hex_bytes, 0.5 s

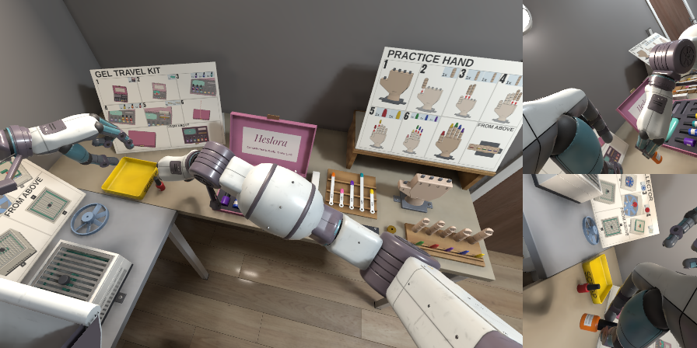R -236 615 461, -7 76 65, -100 -5 -4, 0, tips 21 44 152, 25 74 154, 9 55 82. L -358 478 410, 31 90 29, -66 43 -61, 19, tips 21 -30 153, 23 -85 155, 8 -54 93. Base. Head 13 54. Camera 742, 0 81 58, 100 0 0

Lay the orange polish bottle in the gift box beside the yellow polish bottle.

8AC1A067186AE749E0FFF80080080080080080080180E7EF800800800800800800D81800800800800800800800800800800800800800800
